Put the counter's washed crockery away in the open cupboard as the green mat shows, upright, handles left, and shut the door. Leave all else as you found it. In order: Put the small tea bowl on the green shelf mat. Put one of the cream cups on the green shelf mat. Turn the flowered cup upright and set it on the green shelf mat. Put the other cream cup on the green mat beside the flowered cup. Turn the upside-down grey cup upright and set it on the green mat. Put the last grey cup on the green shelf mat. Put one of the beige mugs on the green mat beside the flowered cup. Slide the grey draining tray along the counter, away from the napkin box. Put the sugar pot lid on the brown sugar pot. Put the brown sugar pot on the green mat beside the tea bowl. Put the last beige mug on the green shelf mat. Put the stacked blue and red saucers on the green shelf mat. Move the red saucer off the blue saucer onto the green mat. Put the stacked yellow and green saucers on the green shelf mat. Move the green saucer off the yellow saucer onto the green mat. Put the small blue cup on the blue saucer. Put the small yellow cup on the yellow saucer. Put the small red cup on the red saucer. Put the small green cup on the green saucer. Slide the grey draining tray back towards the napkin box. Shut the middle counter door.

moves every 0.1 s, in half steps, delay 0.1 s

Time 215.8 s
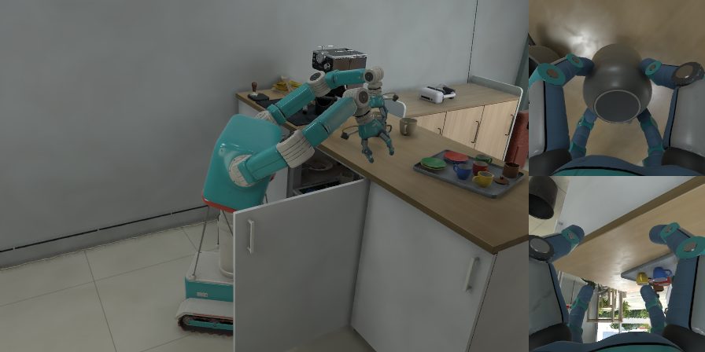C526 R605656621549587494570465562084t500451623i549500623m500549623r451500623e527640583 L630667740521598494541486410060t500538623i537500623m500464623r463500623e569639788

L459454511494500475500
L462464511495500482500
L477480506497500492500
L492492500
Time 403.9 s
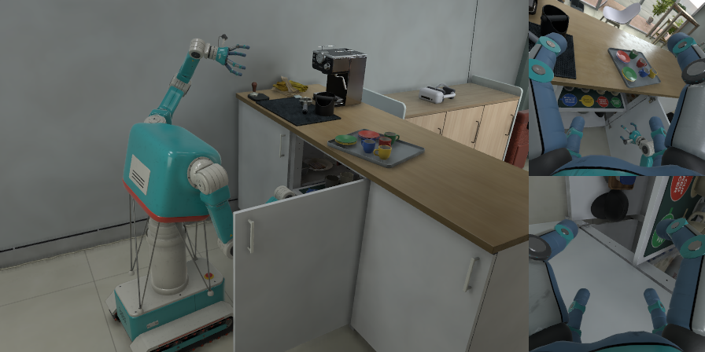C526 R559765681560574530580446475098t500445623i556500623m500556623r444500623e475766635 L480613777597524507525405480120t500567623i566500623m500434623r433500623e399652814

R499482533501488499500
R498472551501482496500e527492509
R495462568503474494500e538488509
R492454584501466493500e550482515
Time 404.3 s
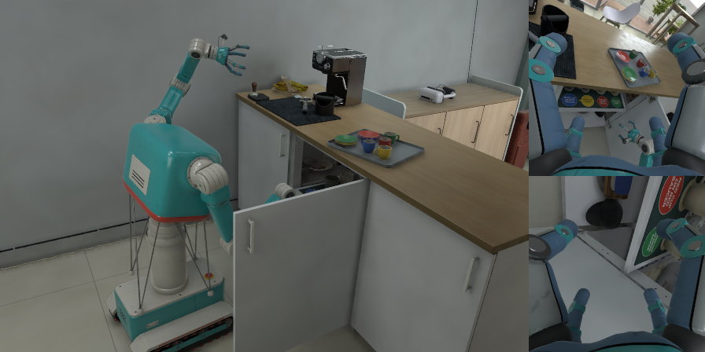C526 R559762688558573536581445481098t500445623i556500623m500556623r444500623e478765637 L480613777597524507525405480120t500567623i566500623m500434623r433500623e399652814

R486446595500460492500e557476522
R479438602498454490500e564470523
R472434607497450489500e571462527
R464430607493446487500e575452528
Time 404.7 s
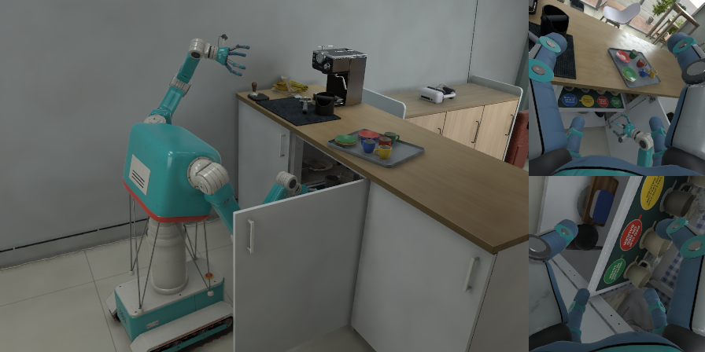C526 R556751709550570551580440504098t500445623i556500623m500556623r444500623e490760641 L480613777597524507525405480120t500567623i566500623m500434623r433500623e400652814

R455430601490444485500e578444531
R451430591486442483500e578434531
R449434581481442482500e578422531
R450434569477444481500e577412530
